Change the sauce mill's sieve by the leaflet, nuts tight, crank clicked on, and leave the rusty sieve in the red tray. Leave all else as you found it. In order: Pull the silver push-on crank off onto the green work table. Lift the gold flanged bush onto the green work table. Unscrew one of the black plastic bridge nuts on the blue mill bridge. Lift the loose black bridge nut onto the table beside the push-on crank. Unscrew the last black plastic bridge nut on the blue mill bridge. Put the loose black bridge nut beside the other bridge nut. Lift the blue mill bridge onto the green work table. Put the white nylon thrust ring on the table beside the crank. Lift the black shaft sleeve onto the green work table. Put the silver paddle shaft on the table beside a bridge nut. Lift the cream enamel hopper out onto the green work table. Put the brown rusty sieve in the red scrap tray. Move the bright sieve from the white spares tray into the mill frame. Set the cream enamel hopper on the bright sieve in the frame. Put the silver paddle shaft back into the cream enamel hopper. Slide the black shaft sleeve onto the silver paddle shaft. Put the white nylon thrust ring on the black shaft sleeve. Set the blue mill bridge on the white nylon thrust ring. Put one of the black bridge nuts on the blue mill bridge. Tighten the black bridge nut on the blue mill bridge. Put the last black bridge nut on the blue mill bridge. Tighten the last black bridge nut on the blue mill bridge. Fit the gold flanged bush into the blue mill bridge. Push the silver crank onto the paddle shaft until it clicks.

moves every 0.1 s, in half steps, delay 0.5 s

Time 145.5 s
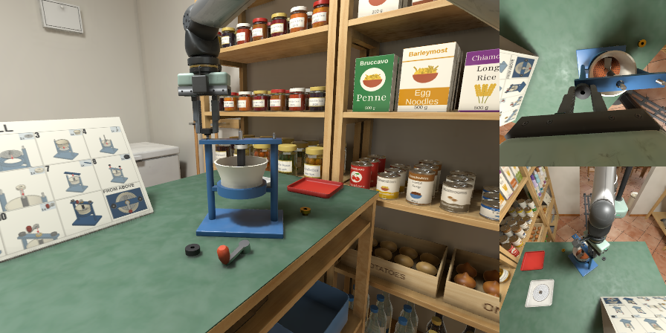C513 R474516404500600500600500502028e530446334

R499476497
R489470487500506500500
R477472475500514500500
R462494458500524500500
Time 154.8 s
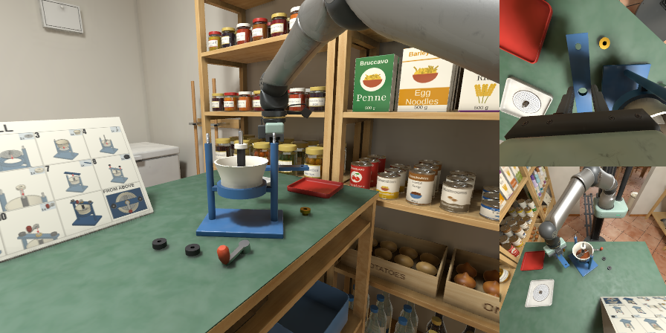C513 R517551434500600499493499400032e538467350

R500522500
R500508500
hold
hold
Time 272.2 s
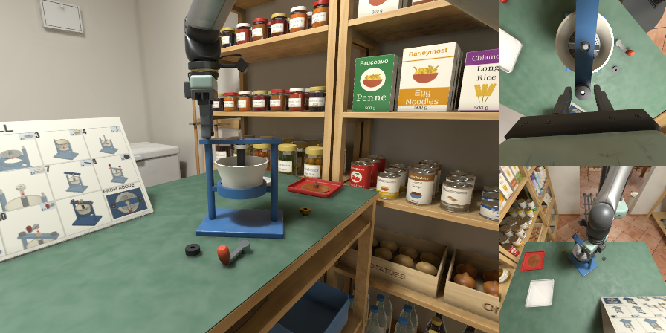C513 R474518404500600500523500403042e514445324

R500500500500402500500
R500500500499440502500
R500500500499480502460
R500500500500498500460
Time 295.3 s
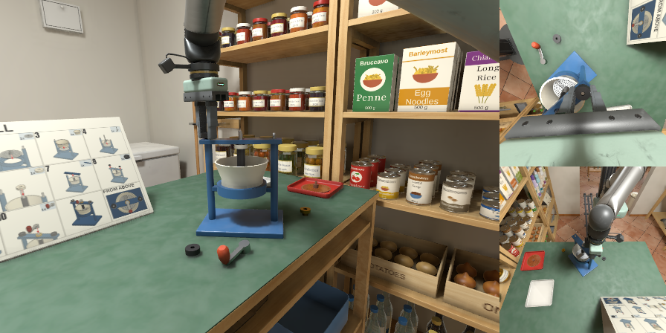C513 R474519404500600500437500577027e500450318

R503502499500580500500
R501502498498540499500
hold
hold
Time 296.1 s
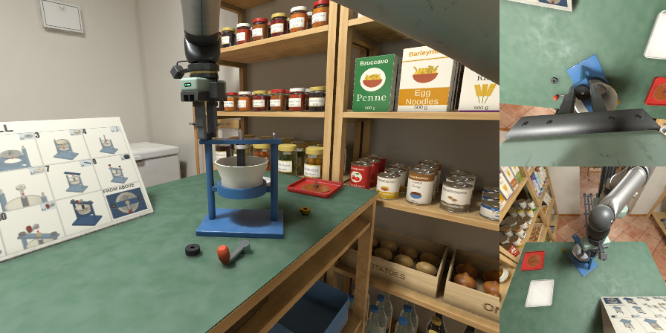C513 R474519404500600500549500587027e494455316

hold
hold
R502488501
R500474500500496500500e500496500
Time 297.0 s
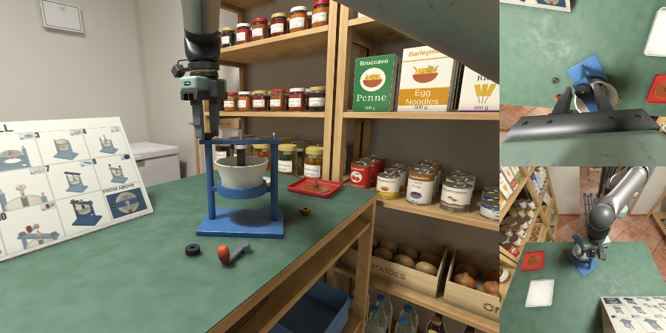C513 R474518404500600500551500586042e494455316

R490538432500424500500
R491550442498422499500
R492556449498422499500
R492560457500422500500
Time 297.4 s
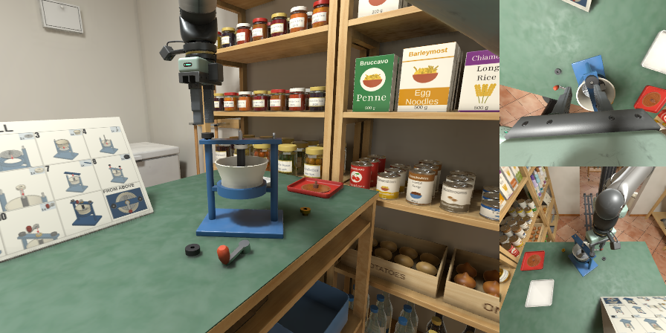C513 R473510397500600500525500597042e495449311

R494560462500422500500e502492488
R495562468500422500500
R495568472500420500500
R497570477500422500500
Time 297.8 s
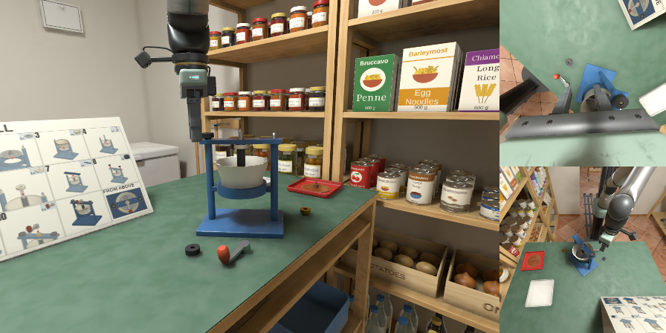C513 R470519383500600500467500594042e497440299

R496572479500422500500
R498576483500422500500
R499580486500422500500
R499582490500428500500
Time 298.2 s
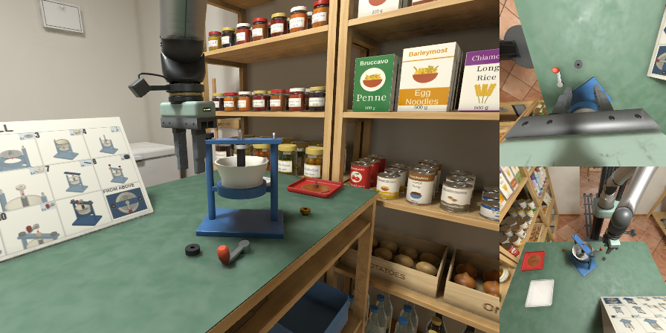C513 R469536374500600500414500552042e498438297

R499576495500440500500
R499556497500458500500
R499534497500476500500
R501516498500488500500
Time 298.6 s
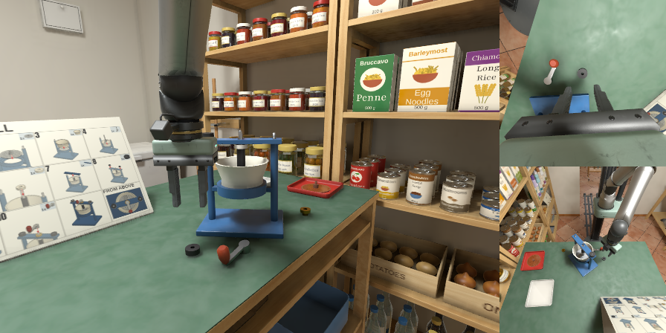C513 R469553370500600500400500493042e498441303

hold
hold
hold
hold
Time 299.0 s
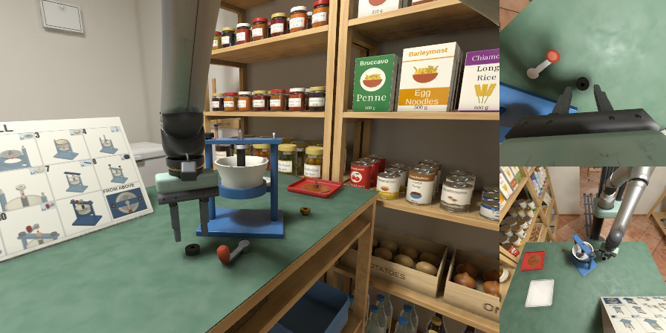C513 R468566369500600500408500460042e497446309

R500514500
R500528500
R500530500
R500524500
R500514500
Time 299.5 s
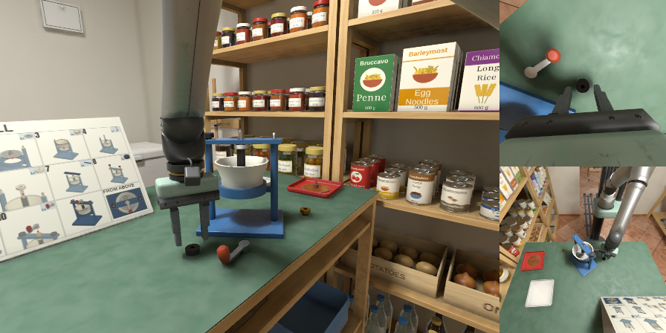C513 R468566369500600500409500459042e497446309

hold
hold
R500500500500500500460
R500500500500500500460
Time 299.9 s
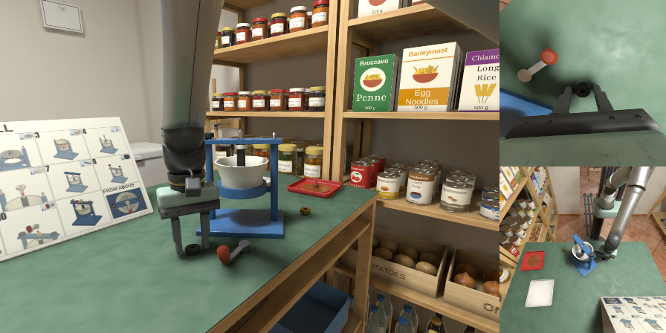C513 R468572369500600500409501459042e496448311

R500500500500500500460
hold
hold
hold
R500486500
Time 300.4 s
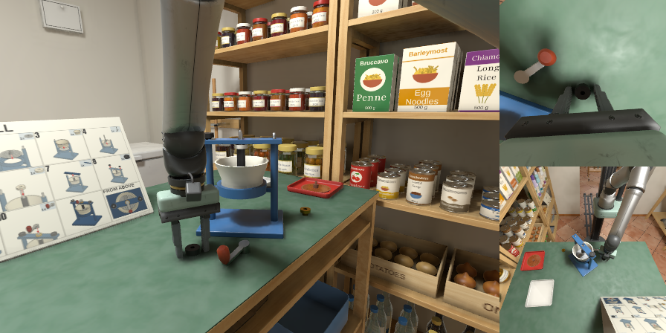C513 R468573369500600500409500459040e496449312

R502468501500494500500
R507442504500472500500
R516420509500450500500e540454486
R525408517500434500500e552450490
R533406523498422499500e561452498
R539410529498416499500e563458503
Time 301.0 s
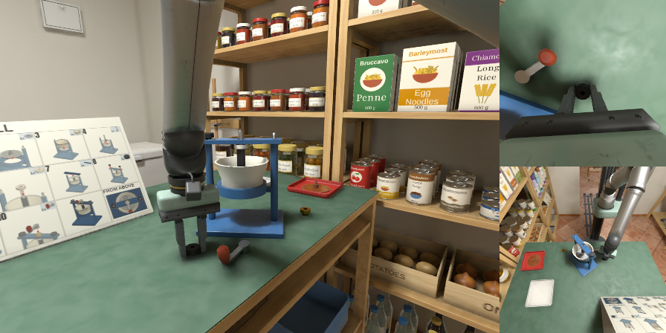C513 R468571369500600500409500458029e497447311

R541418528500414500500e561464502
R543424529500414500500e556470502
R545426530500414500500
R544430532500414500500
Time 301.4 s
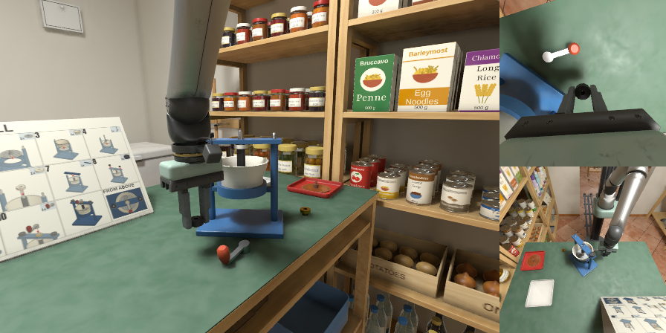C513 R472553372500600501434500425029e508437309

R546432533500416500500
R549434535500416500500
R553434537500414500500
R558434540500414500500
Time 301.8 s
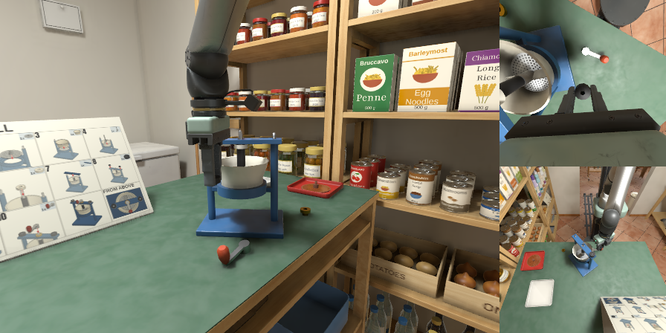C513 R482534378500600500495500400029e521429309

R562436545500416500500
R566444547500424500500
R565458544500434500500
R550482533500454500500
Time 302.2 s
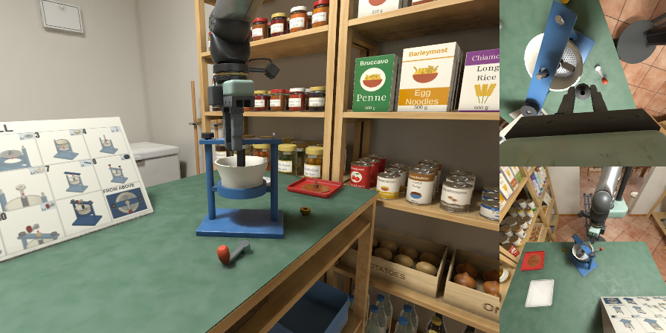C513 R493519386500600500557501418029e532426311

R529502521500474500500
R510508510500488500500
R502504504
hold
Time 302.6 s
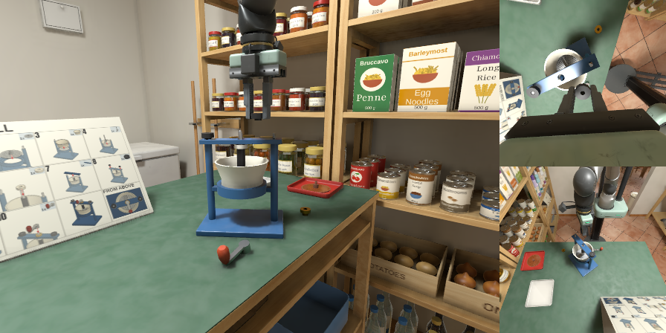C513 R505507394500600500592500460029e539426313

hold
hold
hold
hold
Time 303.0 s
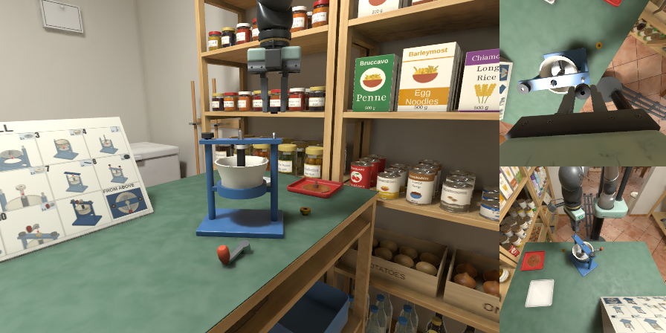C513 R512505400499600500599500484029e542427317

R500514500
R500528500
R500540500
R501546498
R500538500
R500526500
R500516500
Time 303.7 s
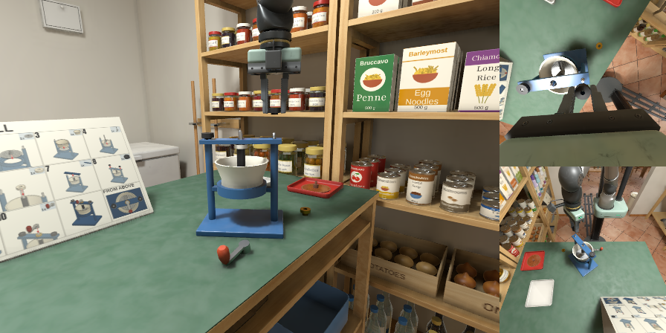C513 R513506400499600500599500483029e542427317

R500512500
R500508500
hold
hold
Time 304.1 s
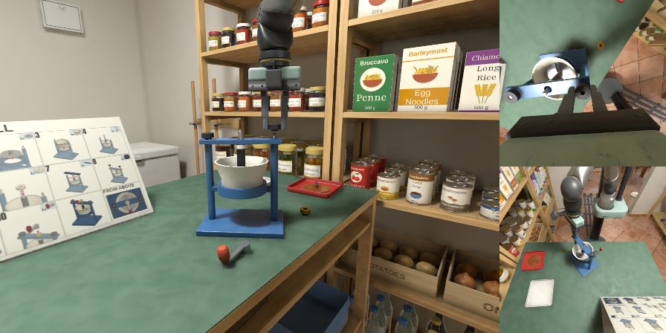C513 R513515400499600500599500483029e542429319

R500504500501546498500
R500504500501590498500
R500504500500604500500
R500504500500608500500e471500490
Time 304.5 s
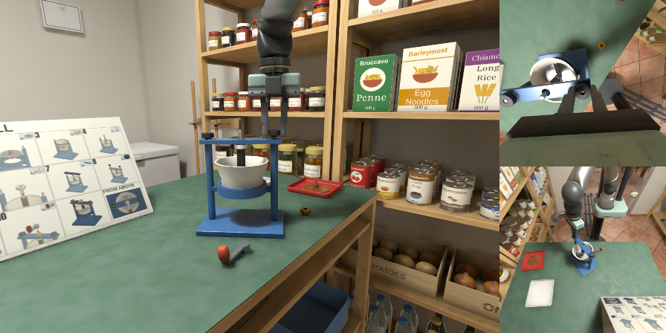C513 R512518400499600500599501483029e541429319

R500504500500608500500
R500504500500606500500
R500504500500606500500
R501504498500608500500
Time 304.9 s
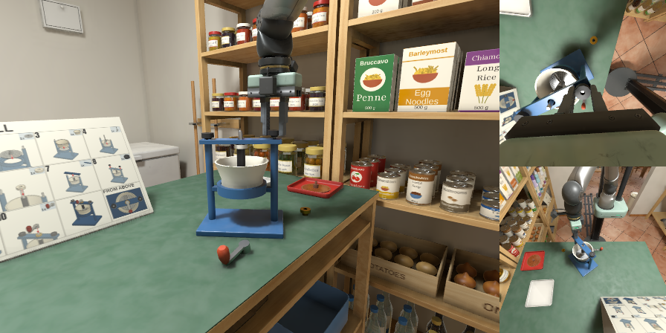C513 R512518400500600500582501443029e540429319

R501504498500608500500
R501504498500608500500
R501504498500608500500
R501504498500608500500
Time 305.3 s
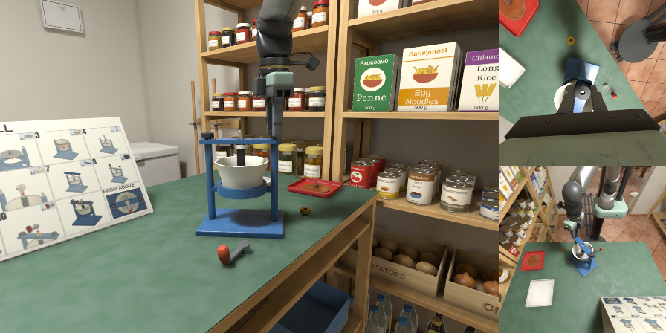C513 R512518400500600501505501400029e533429316

R501504498500606500500
R501504498500606500500e469510494
R501504498500608500500
R501504498500608500500
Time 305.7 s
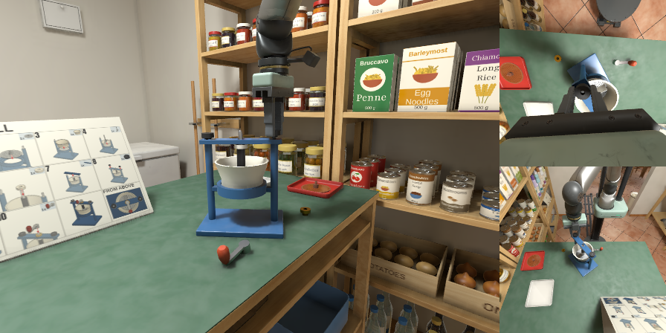C513 R512518400500600501430501429029e528430315

R501504498500606500500
R501504498500606500500
R501504498500608500500
R501504498500608500500
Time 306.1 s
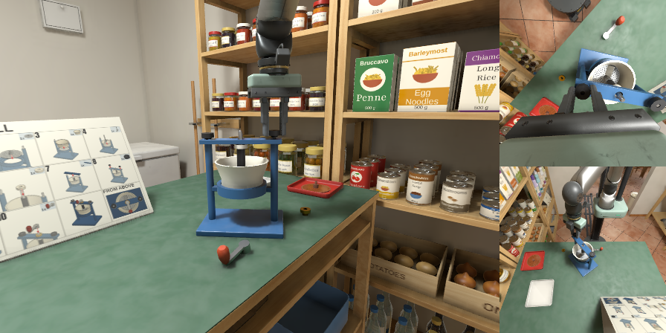C513 R512518400501600500400501503029e522432314

R501504498500608500500e464518495
R499504497500608500500
R498504499500608500500
R500504500500606500500
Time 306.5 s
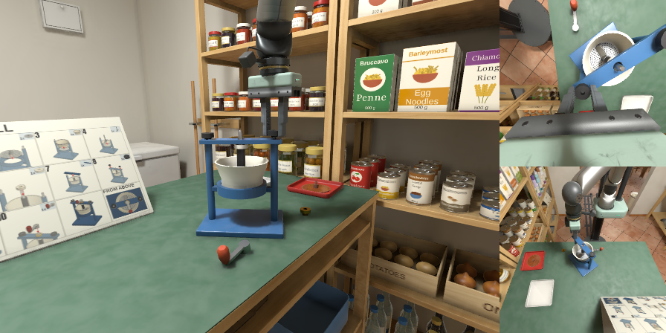C513 R513518400501600500426500567029e518434313

R500504500500606500500
R500504500500600500500
R500504500500562500500
R500504500500522500500
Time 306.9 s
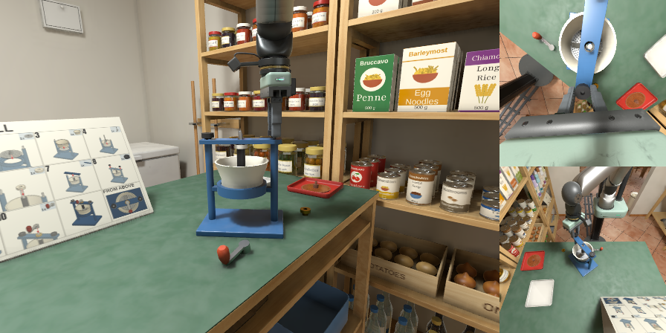C513 R513518400500600500499500600029e511437312

hold
hold
R500504500500500500513
hold
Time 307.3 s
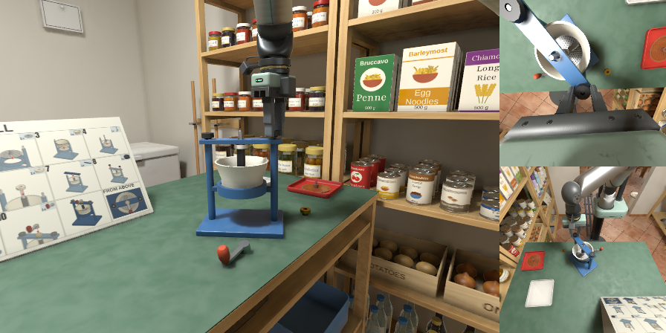C513 R513518400500600500569501573029e504441312

hold
hold
R498500499500492500500
R498500499500454500500
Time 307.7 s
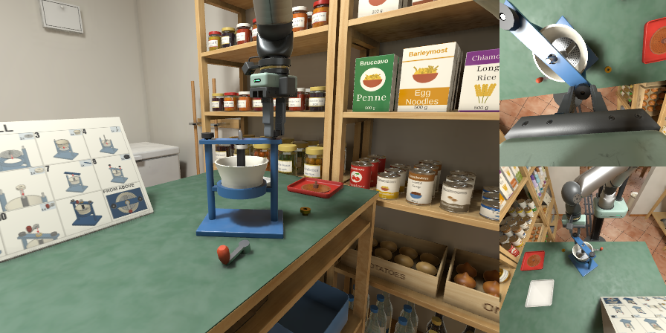C513 R513518400500600500570500571030e504442312

R500500500500416500500e519486499
R502498501500398500500
R500498500500394500500
R501500498500394500500
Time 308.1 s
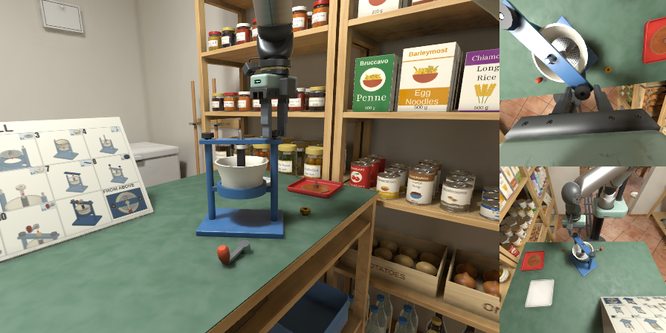C513 R512519400500600500568500573042e504442312

R500500500500394500500
R500500500500396500500
R500500500500396500500
R500498500500394500500
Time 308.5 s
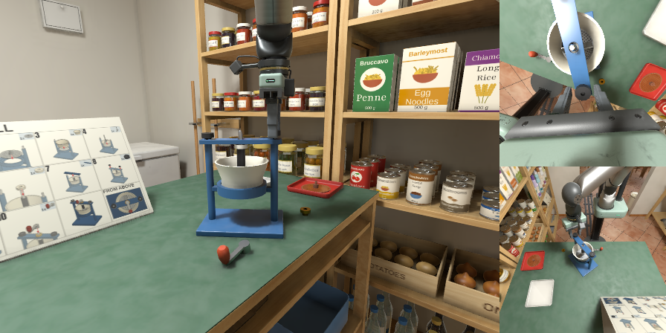C513 R512519400500600500512500599042e508439312

R500500500500394500500e523490504
R500500500500394500500
R500500500500394500500
R502498501500396500500
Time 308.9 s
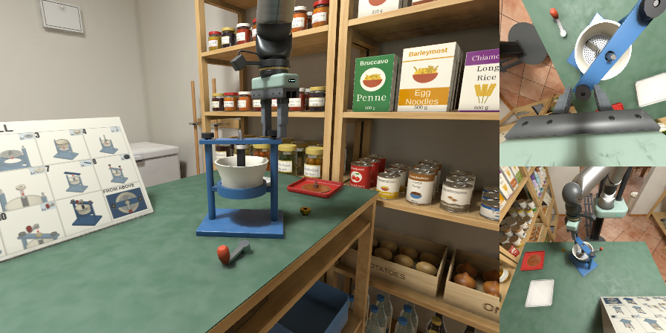C513 R512519400501600500429500570042e517434313

R500500500500394500500
R500500500500394500500
R500500500500394500500
R500500500500396500500
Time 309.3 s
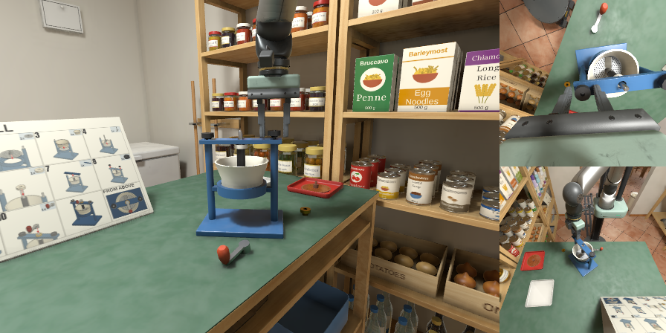C513 R512519400501600501400501495042e522432314

R500500500498396499500
R500500500500394500500
R500500500500394500500e516498504
R500498500500394500500
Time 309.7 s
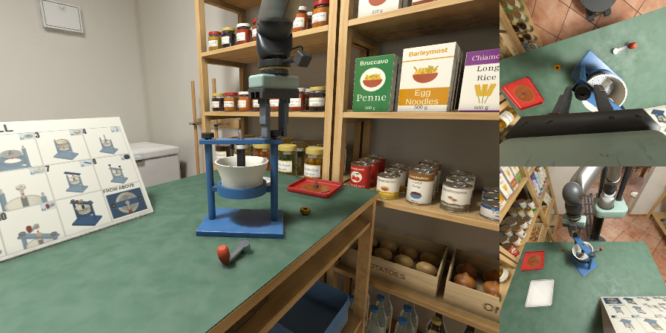C513 R513518400500600501435501424042e529430315

R497500501500394500500
R502500501500396500500
R500500500500394500500
R500500500500394500500
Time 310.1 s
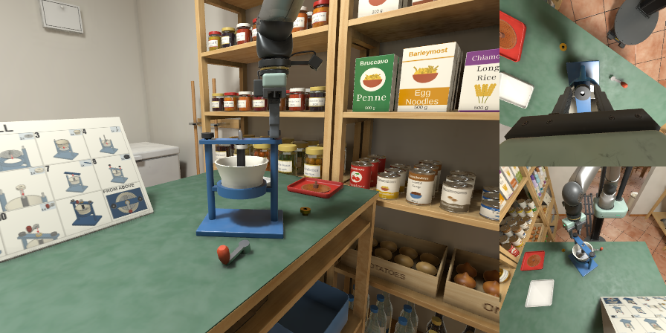C513 R513518400500600500511500401042e533429317

R500500500500402500500
R500500500500440500500
R500500500500480500460
R500500500500498500460
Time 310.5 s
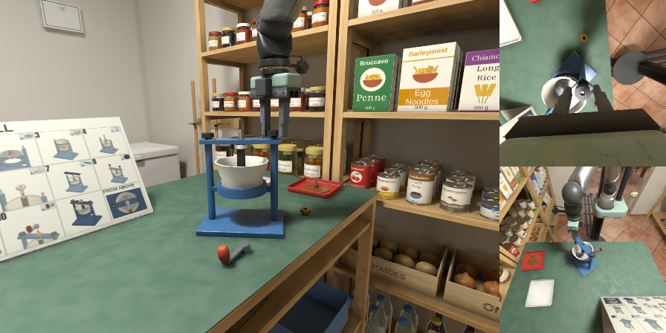C513 R513518400500600500574500432042e537429318

R500500500500502500471
hold
R500500500500508500500
R500500500500546500500
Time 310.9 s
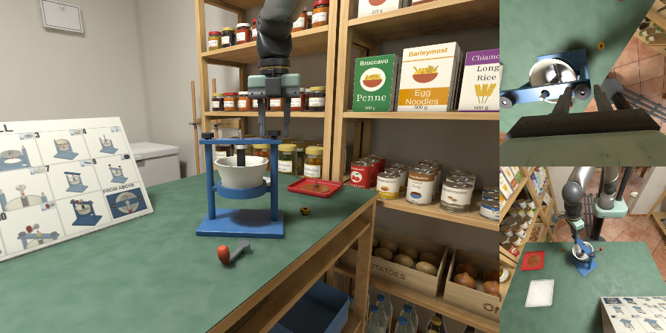C513 R512518400500600500599500484029e541429319

R500500500500586500500
R500500500500602500500
R500500500500604500500
R500500500500606500500
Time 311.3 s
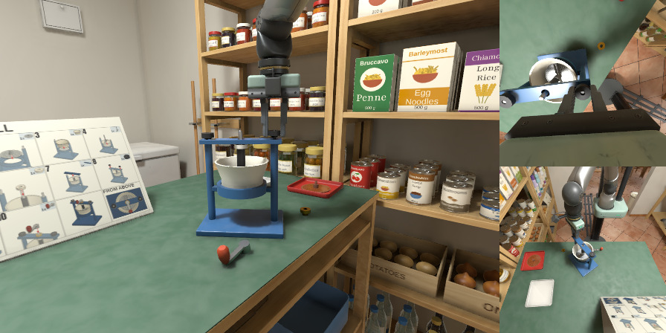C513 R512518400500600500598500481028e541429319

R500500500500606500500
R500500500500606500500e471502490
R500500500500606500500
R500500500500606500500
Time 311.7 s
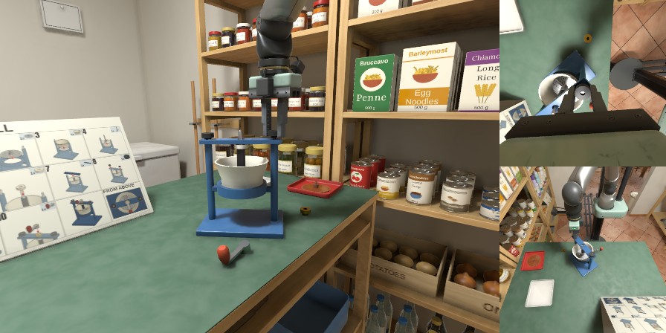C513 R512518400500600500561500421028e537429318

R501500498500606500500
R501500498501606498500
R501500498501606498500
R501500498500606500500
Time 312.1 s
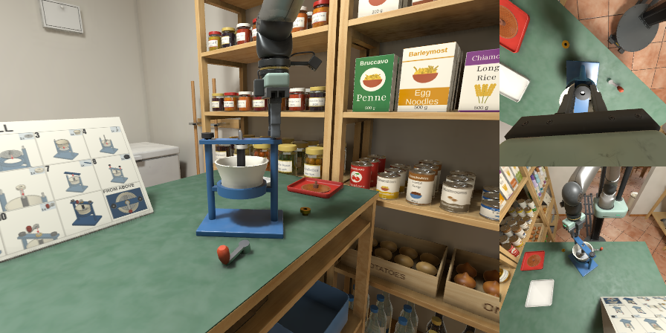C513 R512518400500600500494500400028e533430317

R501500498500604500500
R501500498500604500500
R501500498500606500500e467512493
R501500498500606500500
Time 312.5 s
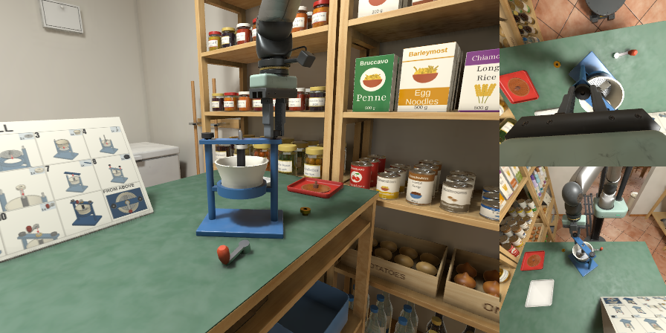C513 R512518400500600500416500445028e526431315

R501500498500606500500
R501500498500606500500
R501500498498606499500
R501500498498606499500
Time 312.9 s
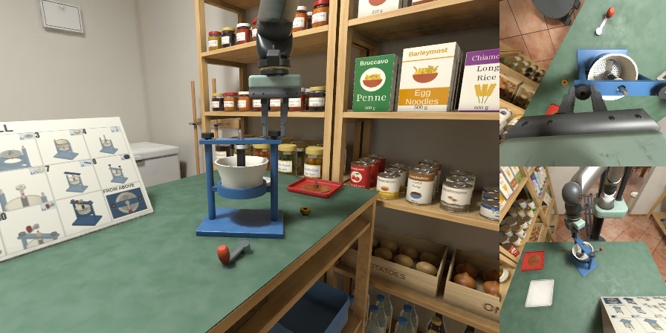C513 R512518400500600500403500523028e520433314

R501500498500606500500
R501500498500606500500
R501500498498604499500
R500500500498604499500e464524498
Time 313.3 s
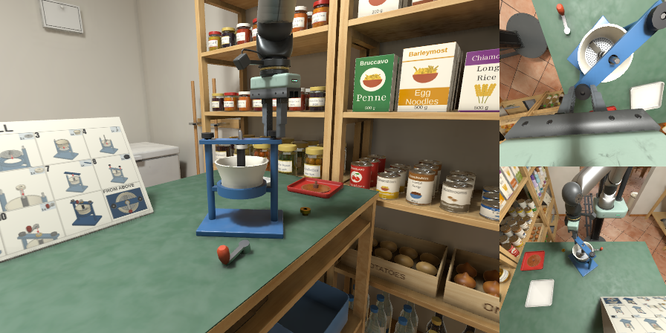C513 R512518400500600500442500581028e516435313

R500500500500598500500
R500500500500560500500
R500500500498520499500
hold
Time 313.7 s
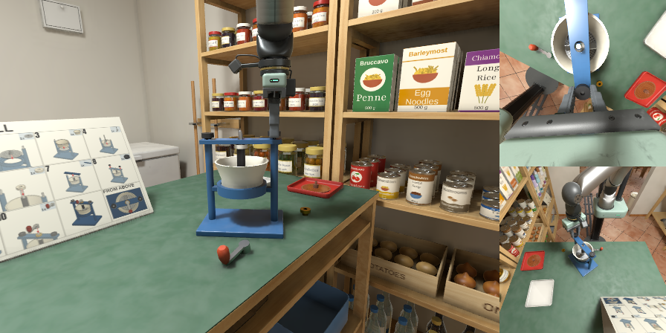C513 R512519400500600500530500596028e508439312

R500500500500500500500
hold
hold
R500500500500500500514
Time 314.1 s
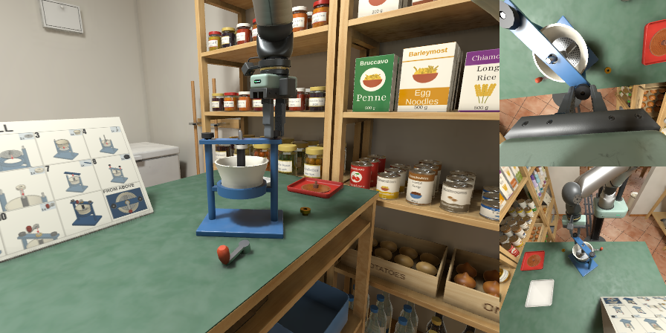C513 R512519400500600500570500572028e504442311

hold
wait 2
R500500500500492500500
R500500500500454500500
R501500498500414500500
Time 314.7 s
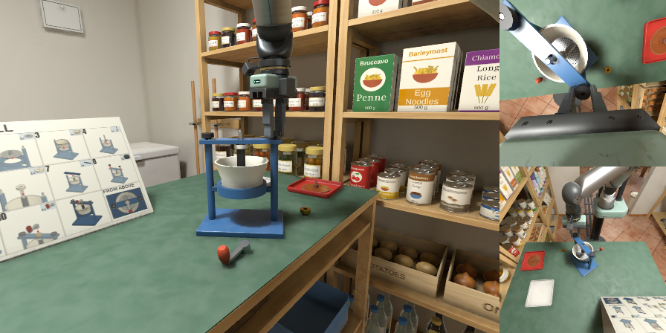C513 R512519400500600500570500571042e503442311

R501500498500398500500
R500500500500396500500
R500500500500394500500
R500500500500394500500e525488505
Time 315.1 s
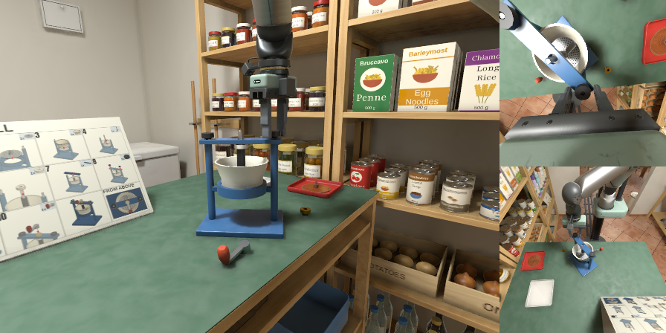C513 R512519400500600500568500573042e504442311

R500498500500394500500
R499500502500394500500
R502500501500396500500
R500500500498396499500
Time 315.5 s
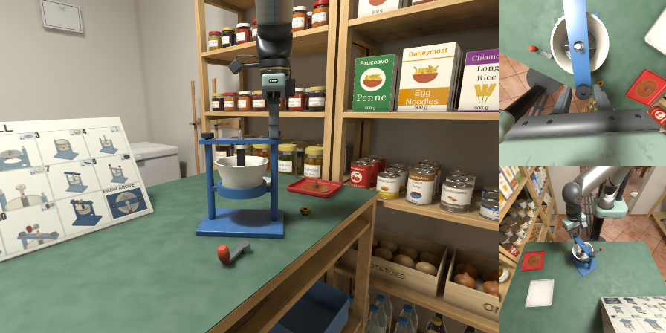C513 R512519399500600500502500600042e510437312

R500498500500394500500
R500500500500394500500
R501500498500394500500
R500500500500394500500
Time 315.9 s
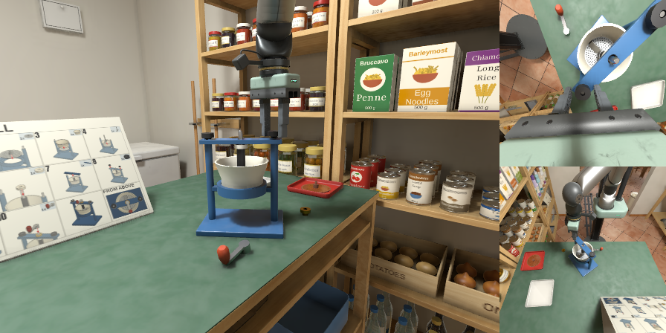C513 R512519400500600500428500570042e516434313

R500500500500396500500
R500500500500396500500e518496505
R500500500500394500500
R500500500500394500500
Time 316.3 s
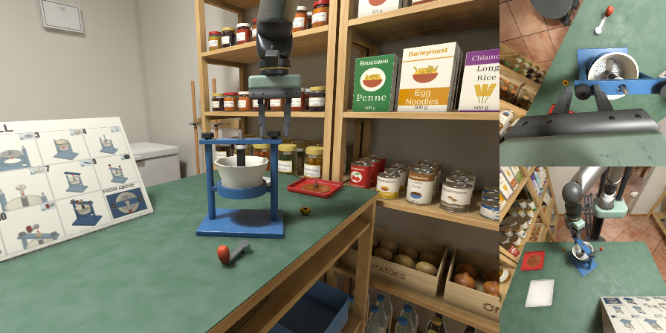C513 R513519400501600500400501495042e523432314

R500500500500394500500
R500500500500394500500
R500500500500394500500
R500500500500396500500
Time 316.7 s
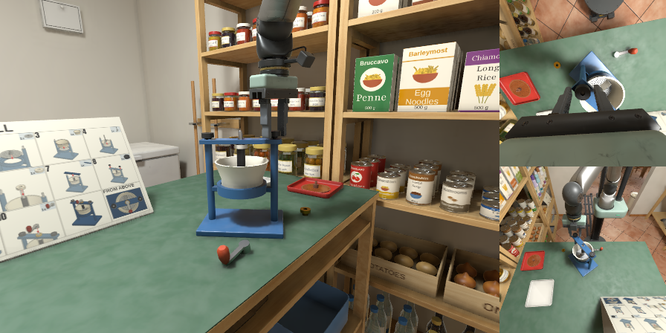C513 R513519400500600501435501424042e528430315

R500500500500396500500
R500500500500394500500
R500498500500394500500
R500498500500402500500
